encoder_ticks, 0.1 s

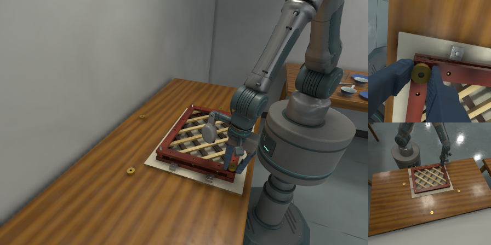R joints -36 27 122 -9 29 163, 411 255 73, 7 -4 -100, 87 -49 8, 26. Torso joints 202. Base. Camera 585 742 576, -3 -83 -56, -100 3 2
1637,2356,3436,1946,2379,3906,26,202,0,0,2048

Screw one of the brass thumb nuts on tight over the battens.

1641,2356,3433,1940,2374,3872,41,202,0,0,2048
